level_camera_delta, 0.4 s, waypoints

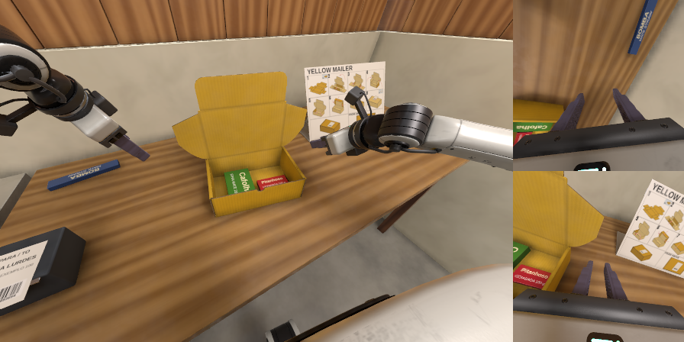R 200 302 462, -19 62 76, 91 -18 38, 28. L -331 264 379, -7 87 50, -79 -35 50, 70. Base. Head -19 43. Camera 430, 0 68 73, 100 0 0

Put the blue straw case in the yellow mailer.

R500500500 L490501503500505505500 B500500500
